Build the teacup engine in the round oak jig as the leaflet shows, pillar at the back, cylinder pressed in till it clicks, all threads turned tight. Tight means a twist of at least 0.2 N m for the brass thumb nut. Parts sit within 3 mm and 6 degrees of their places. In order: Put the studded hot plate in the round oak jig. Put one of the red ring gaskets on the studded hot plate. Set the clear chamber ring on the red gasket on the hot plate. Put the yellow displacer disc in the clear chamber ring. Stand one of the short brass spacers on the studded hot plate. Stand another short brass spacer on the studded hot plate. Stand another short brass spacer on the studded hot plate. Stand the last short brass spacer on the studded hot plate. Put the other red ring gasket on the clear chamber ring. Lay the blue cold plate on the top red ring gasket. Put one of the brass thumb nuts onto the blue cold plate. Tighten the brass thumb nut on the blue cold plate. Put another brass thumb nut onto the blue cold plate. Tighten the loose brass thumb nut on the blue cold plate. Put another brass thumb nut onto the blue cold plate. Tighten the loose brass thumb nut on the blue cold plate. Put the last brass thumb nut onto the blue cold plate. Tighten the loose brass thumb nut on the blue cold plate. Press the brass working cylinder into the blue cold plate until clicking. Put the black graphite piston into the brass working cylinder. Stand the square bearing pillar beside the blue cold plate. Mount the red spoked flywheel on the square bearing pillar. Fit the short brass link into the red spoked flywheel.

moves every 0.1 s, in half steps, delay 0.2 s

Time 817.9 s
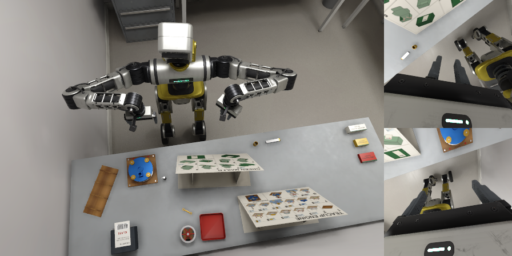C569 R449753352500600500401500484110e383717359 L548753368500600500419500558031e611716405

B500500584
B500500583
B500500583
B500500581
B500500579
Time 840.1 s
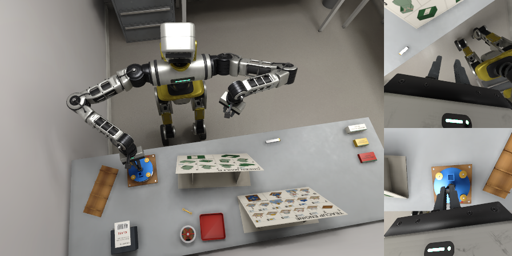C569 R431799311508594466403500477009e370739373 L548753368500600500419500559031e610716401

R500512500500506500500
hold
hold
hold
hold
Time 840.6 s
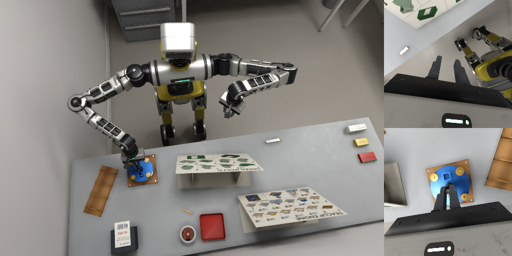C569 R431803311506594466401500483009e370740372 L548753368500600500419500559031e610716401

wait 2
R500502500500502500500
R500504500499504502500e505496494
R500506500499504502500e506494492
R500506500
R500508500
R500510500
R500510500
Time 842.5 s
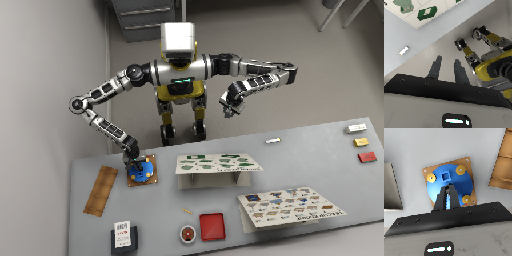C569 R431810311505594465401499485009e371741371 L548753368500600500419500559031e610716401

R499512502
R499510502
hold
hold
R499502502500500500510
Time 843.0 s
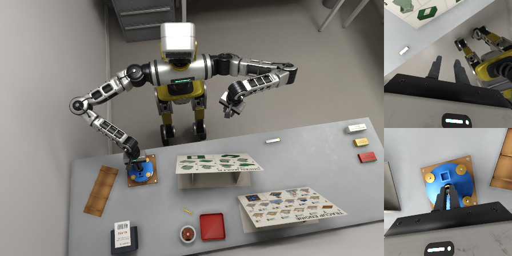C569 R431812311504593465401499485009e371742370 L548753368500600500419500559031e610716401

hold
hold
hold
R501496498
R502478501502500501500
R504458505506500502500
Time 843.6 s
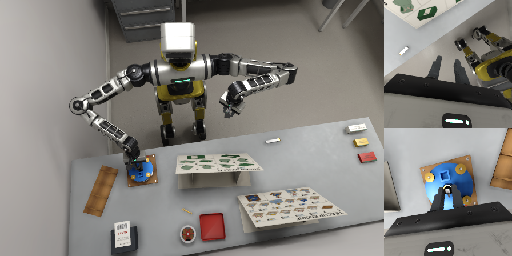C569 R430812311504594465401499485019e371742371 L548753368500600500419500559031e610716401

R512452531518500503500
R525460561529498504513
R538484586535498506500
R545508603537498507500e525498466
R547518607538498506500e525502466
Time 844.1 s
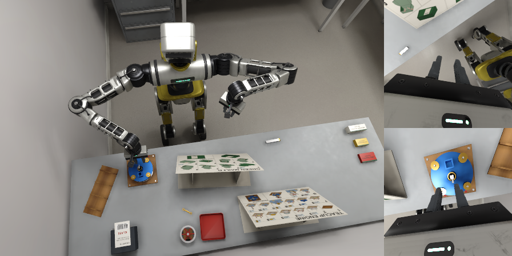C569 R437803326501599487401499484032e373739368 L548753368500600500419500559031e610716401

R544516602538500506500e529506464
R538514590532500507500
R531512575526498505500
R524508555520498503500
R517506538513500502500
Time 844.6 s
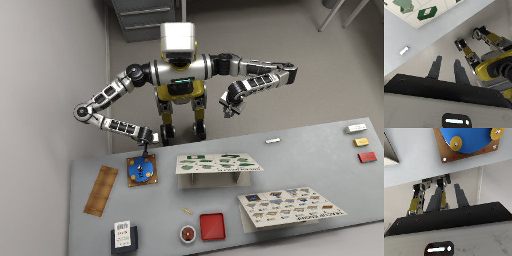C569 R447807349496599514402498483032e380741359 L548753368500600500419500559031e610716401

R509504519507500500500
R502502507503500500500
hold
hold
hold
B500500504
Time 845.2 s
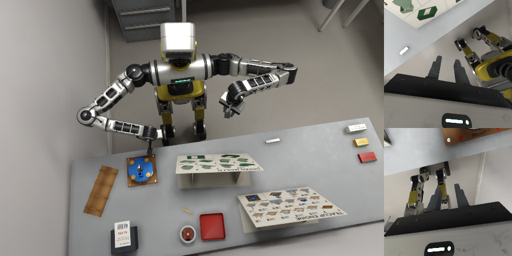C569 R449808354495598521402498482032e382742357 L548753368500600500419500559031e610716401

B500500510
B500500516
B500500523
B500500530
L502500501 B500500536
R501498498 B500500542
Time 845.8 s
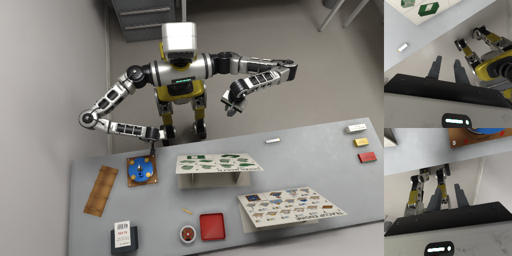C569 R454808351493598520403498475032e388742350 L552753373500600500415500553031e612716410

B500500548
B500500553
B500500558
B500500563
R502500501 B500500568
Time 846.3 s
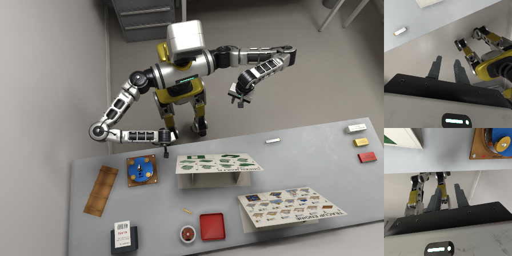C569 R470807346490598519410498457032e405742333 L563753386500600500407500536031e614716434

B500500572
B500500575
B500500577
B500500579
B500500581
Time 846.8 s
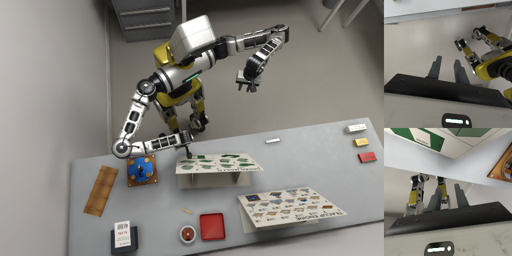C569 R495807345485598515425498434032e436742314 L572753409500600500400500509031e608716469

B500500583
L499500502 B500500583
B500500583
B500500583
B500500582
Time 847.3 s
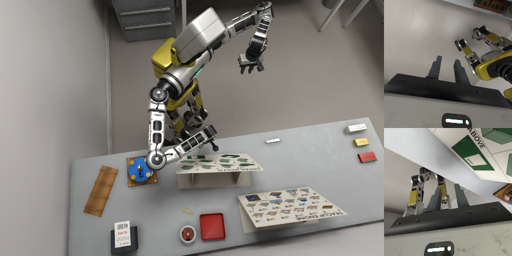C569 R519807351481598510446498416032e475742304 L575753434500600500402500481031e591716505

B500500580
B500500578
B500500575
B500500572
B500500569
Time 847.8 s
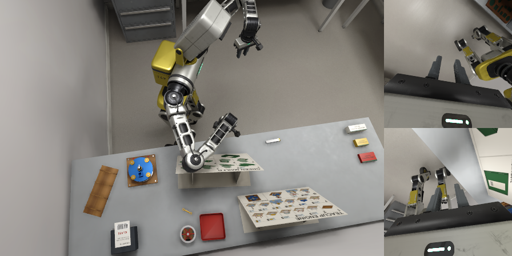C569 R544807366479598503478498403032e514742306 L569753463500600500414500449031e564716533

B500500565
B500500560
B500500554
B500500549
B500500544
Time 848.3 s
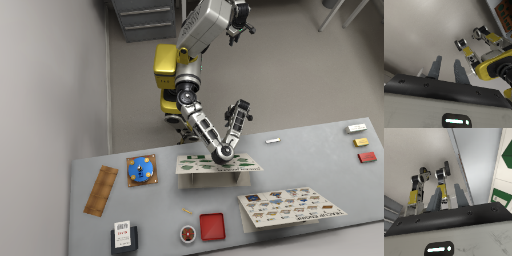C569 R558807382479598498502498400032e544742317 L559753482500600500429500430031e537716549

B500500538
L501500498 B500500531
R500500497 B500500525
B500500518
B500500511
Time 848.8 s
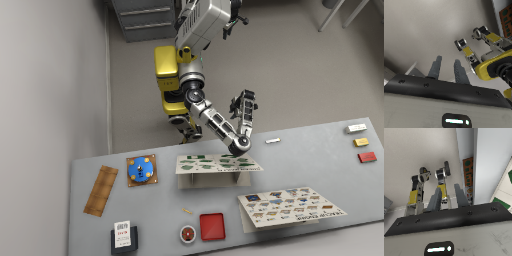C569 R564807391479598495514498401032e559742325 L552753491500600500438500421031e521716554

B500500505
B506500501
B517500500
B530500500
L507502500 B542500500
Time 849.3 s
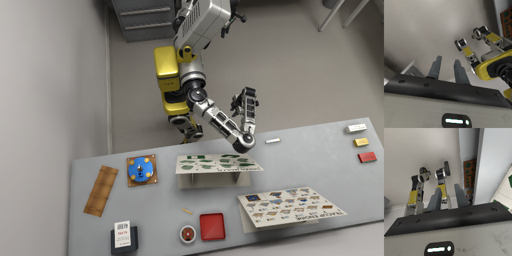C569 R566807393480598495517498402032e564742327 L551753493501600500441500420031e521716555

B551500500
B557500500
B561500500
B562500500
B560500500
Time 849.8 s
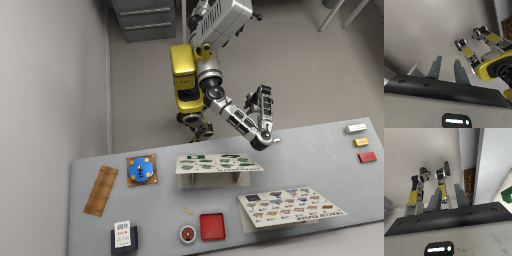C569 R592807398480598495517498402032e592742331 L578753497500600500441500420031e549716560

B554500500
B547500500
B537500500
B525500500
B512500500
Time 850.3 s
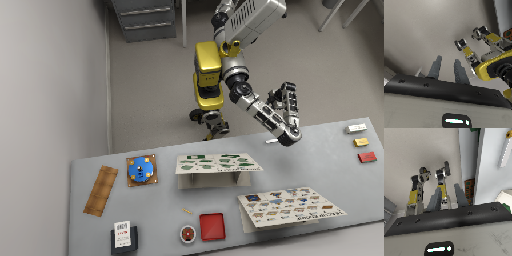C569 R622807402479598495517498402032e620742336 L608753502500600500441500420031e577716564

hold
hold
hold
hold
hold
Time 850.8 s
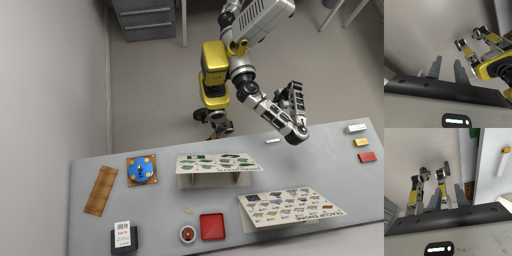C569 R626807403479598495517498402032e623742336 L612753502500600500441500420031e580716565

hold
R503504475500500507500
R510508450498500516500
R513510425497500525500
R515512409495500531500
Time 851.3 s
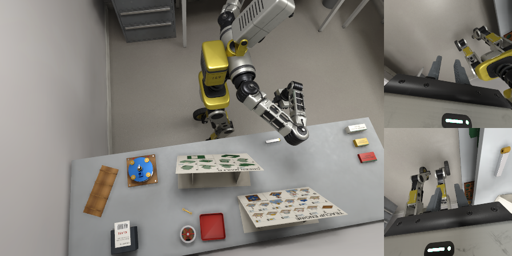C569 R627808399476597494517499402032e620742334 L612753503500600500441500420031e580716565

R517514396495498534500
R519514390494498535500
R518514392494500535500
R518518399492500534500e508502506
R513534425493498530500e518514516
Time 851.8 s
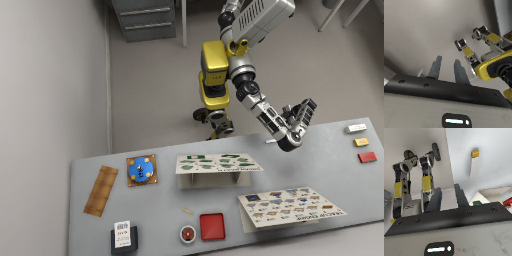C569 R632811373448585490518500402032e613743328 L612753502500600500441500420031e580716565

R509546454495498524500e527524525
R504546478496498515500
R500536493
R500520500
R500506500500500500500
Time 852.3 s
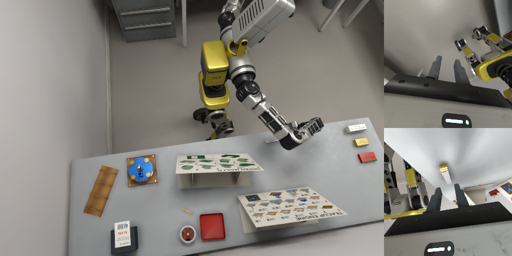C569 R634822358430571487518500402032e618748333 L612753502500600500441500420031e580716565

hold
hold
hold
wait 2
R500516500
R500532500498498499500
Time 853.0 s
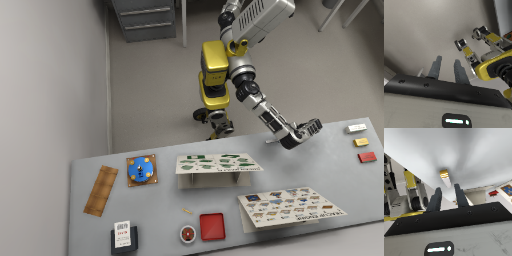C569 R634823358430571487518500402032e618748333 L612753502500600500441500420031e580716565

R500536500
R502530501
R500516500
hold
R500500500
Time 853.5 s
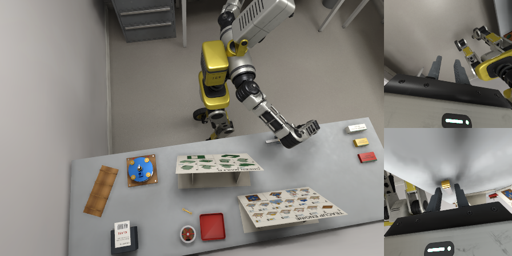C569 R634830358431571486519500402032e620751336 L612753502500600500441500420031e580716565

R500500500500500500468
hold
hold
hold
hold
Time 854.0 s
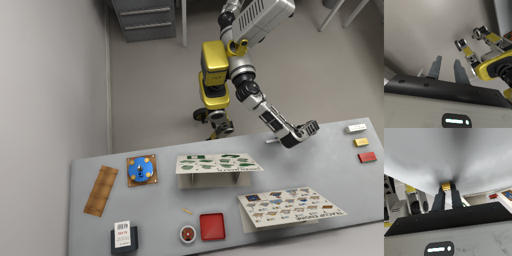C569 R634830358431571486519500402016e620751336 L612753502500600500441500420031e580716565

hold
R500478500504498498500
R501454506506496495500
R497440528514490491500
R492438554522482487500
R490448584528476483500
R487460605529474481500e506482502
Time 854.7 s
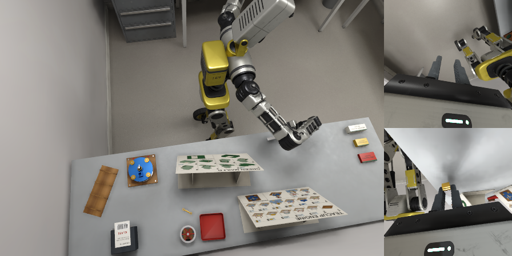C569 R633817366439579489530510405016e616746331 L612753502500600500441500420031e580716565

R485466614530474480500
R484466615533474479500
R484466615533474479500
R486464616533474479500
R487466615531474481500e537492535
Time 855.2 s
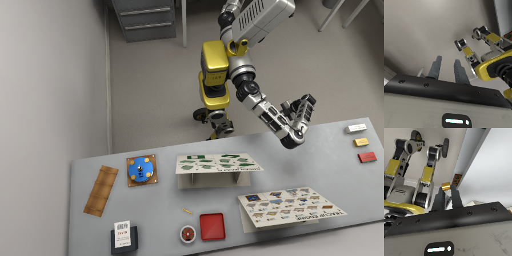C569 R629808394456590499554525420016e619743333 L612753502500600500441500420031e580716565

R486466609530476480500e535494536
R487470598528480483500e531502535
R489476582522482487500e530500537
R492482561517486490500
R496486542513492492500
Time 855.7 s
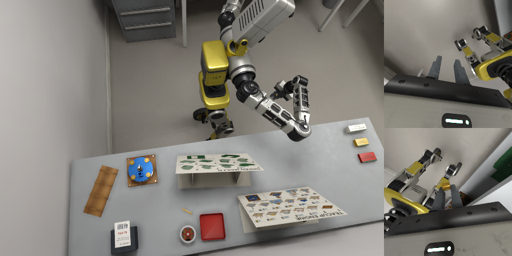C569 R626799423471595516576532443016e628743343 L612753502500600500441500420031e580716565

R497494520
R498498506501498498500
hold
hold
B499500500
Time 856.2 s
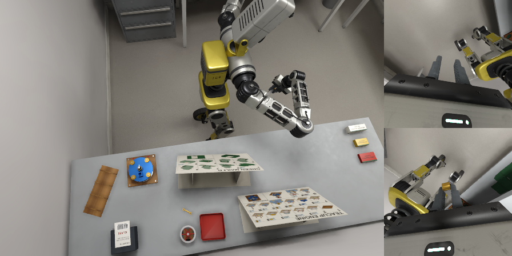C569 R625798427474595519578532447016e630743346 L612753502500600500441500420031e580716565

B494500500
B486500500
B476500500
B467500500
B458500499
B450500499
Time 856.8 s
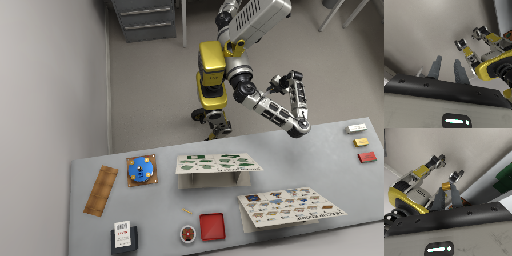C569 R618798426473595519578533447016e621743344 L605753501500600500441500420031e571716563

B444500500
B439500500
B436500499
B434500499
R500500500 B433500500
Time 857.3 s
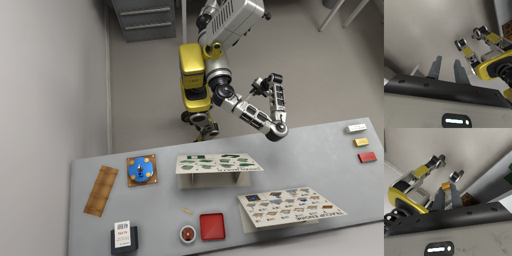C569 R585798421474595519578532446016e589743339 L572753496500600500440500420031e540716558

B434500500
B436500499
B440500499
B445500500
B452500500
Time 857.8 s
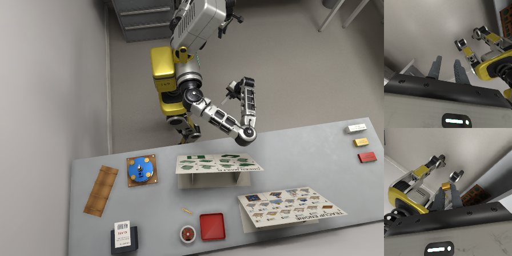C569 R552798416474595519578532446016e554743333 L540753491500600500440500420031e505716553

B459500500
B467500499
B476500499
B487500500
B496500500
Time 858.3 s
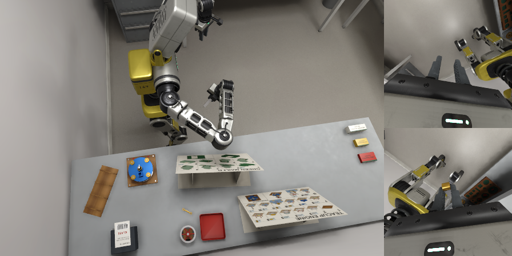C569 R529798412474595519578532446016e533743330 L517753487500600500440500420031e484716549

B500500496
B500500489
B500500482
B500500476
B500500469
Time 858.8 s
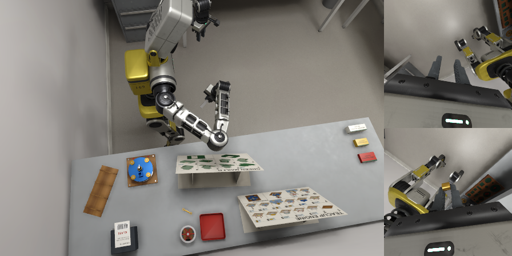C569 R527798409474595520576532444016e529743328 L517753485500600500438500422031e487716548

L501500498 B499500463
B499500457
B500500451
B500500446
R501500498 B500500441
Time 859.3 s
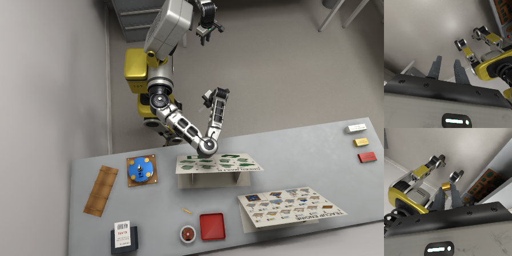C569 R523798398478595523567532433016e513743317 L525753474500600500427500432031e505716541

B500500436
R498500499 B500500432
B500500428
B500500425
B500500422
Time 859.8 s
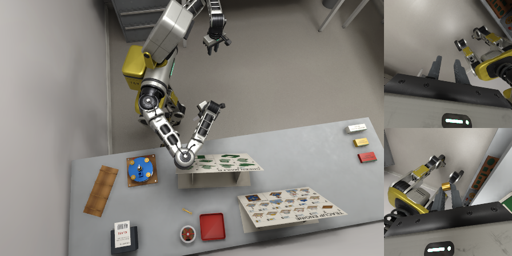C569 R514798381484595528548532418016e484743305 L534753454500600500412500452031e532716524

L501500498 B500500420
B500500419
B500500418
B500500417
B500500416
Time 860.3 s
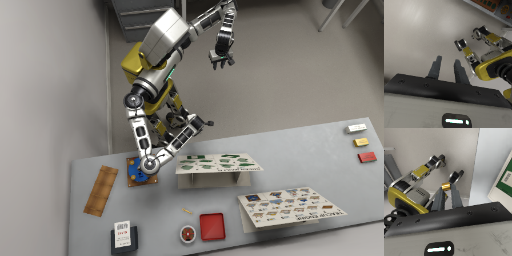C569 R499798365492595532524532408016e445743300 L539753430500600500402500478031e558716495

B500500417
B500500419
B500500420
B500500422
B500500425
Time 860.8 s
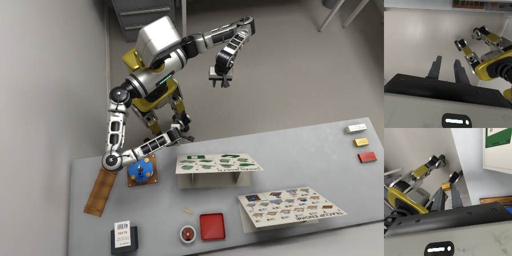C569 R475798352504595532491532406016e406743308 L535753400500600500401500513031e574716458

B500500428
B500500432
B500500436
B500500441
L500500503 B500500445
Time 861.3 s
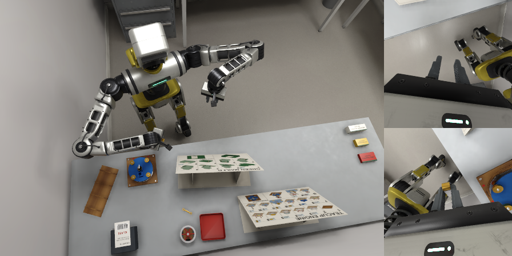C569 R455798349512595530466532412016e376743325 L525753378500600500408500539031e578716424

B500500451
B500500457
B500500463
B500500468
B500500475
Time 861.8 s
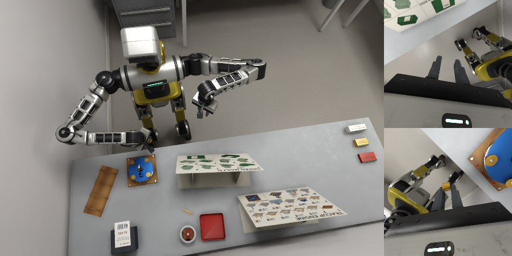C569 R441798349517595528452532419016e359743340 L516753367500600500416500554031e575716401

B500500482
R503498500 L502500501 B500500489
B500500495
hold
hold
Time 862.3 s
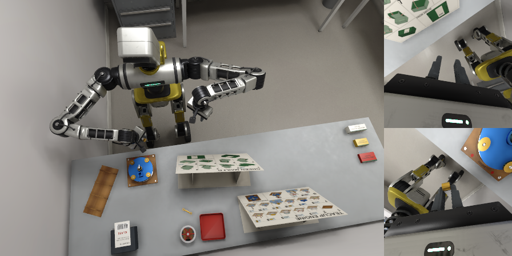C569 R436798350519595526446532422016e354743346 L511753362500600500420500560031e574716393

R499482484495494494500
R497464468489486484500
R495452459485482479500
R496450455485480476500
R498452449485480476500
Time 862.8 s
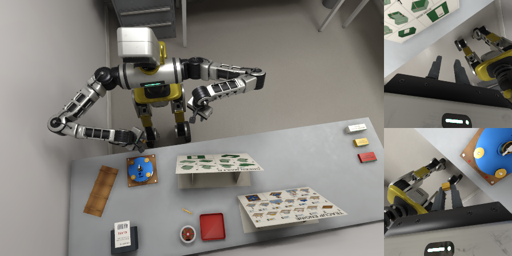C569 R435790343528594521458531415016e351741348 L511753362500600500420500560031e574716394

R496460445485482476500
R495470439484482478500
R493480435484480478500
R493490432482480477500
R493500432483480475500
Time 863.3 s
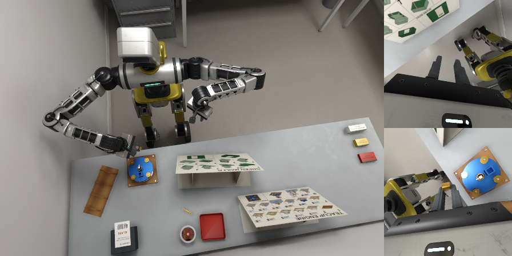C569 R434781326545588514482524405016e346740352 L511753362500600500420500560031e574716394

R492508434484480478500e498512503
R493514435484480478500e503514500
R494520438482480477500e507522498
R494530444482482477500e507526498
R497538458484482478500
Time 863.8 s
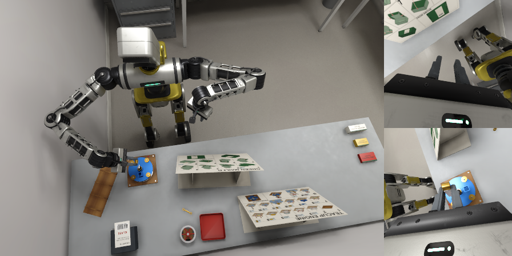C569 R432784310559580512503512401016e346745352 L511753362500600500420500560031e574716394

R497542473487484480500
R500538487491488486500
R501530496493492492500
R501516498
hold
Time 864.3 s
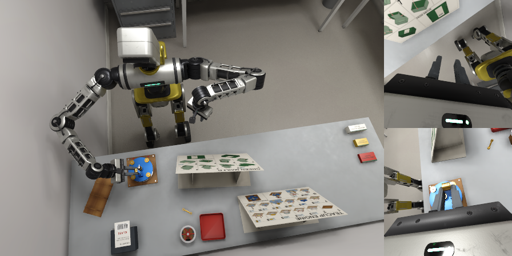C569 R432794303570571512517500401016e348752353 L511753362500600500420500560031e574716394

R499500502500500500500
hold
R500500500
hold
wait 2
R500500500
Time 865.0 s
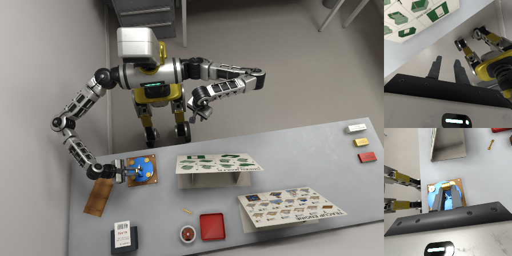C569 R432795303570571512517500401016e348753353 L511753362500600500420500560031e574716394

R501502498498502499500
R501504498
R500504500
R500504500
R500508500
R500512500
R500512500
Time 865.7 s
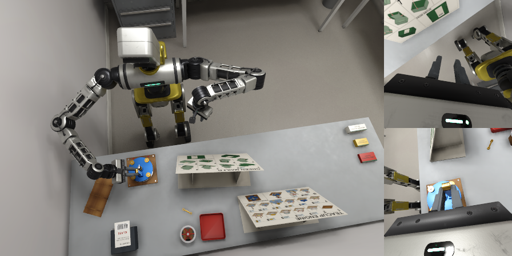C569 R432796303570571511516499401016e348753353 L511753362500600500420500560031e574716394

R500512500
R500516500
R500512500
R500510500
R500510500
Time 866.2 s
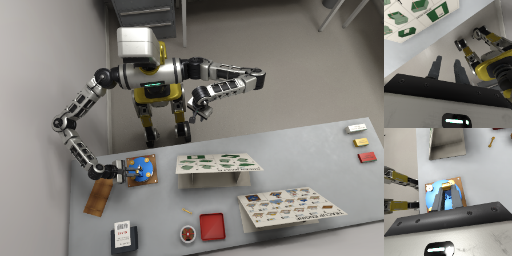C569 R432800303570571511516499401016e348755353 L511753362500600500420500560031e574716394

R500510500
R500512500
R500512500
R500510500
R500510500
